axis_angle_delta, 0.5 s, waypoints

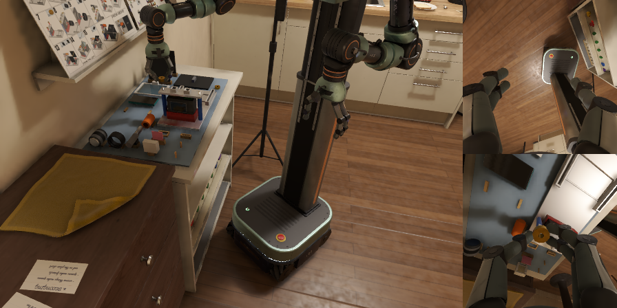R 395 -418 187, -2 0 -100, -93 37 2, 18, tips 0 -18 145, 12 18 146, -12 17 146. L 252 251 254, 0 0 -100, 0 -100 0, 100, tips 0 60 146, 12 -58 147, -12 -58 147. Base. Camera 991 671 789, -52 -57 -63, -75 66 2

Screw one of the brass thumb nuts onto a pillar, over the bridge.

right position: 1.2 1.8 -0.7; rotation: 0.01 0.00 1.00 9.5; gripper: 0.4; thumb: 0.0 0.6 -0.2; index: 0.0 -0.6 -0.2; middle: 0.0 -0.3 -0.1
left position: 0.0 0.0 0.0; gripper: 10.0; thumb: 0.0 -0.1 0.0; index: 0.0 0.0 0.0; middle: 0.0 0.0 0.0
base: 0.0 0.1 0.0
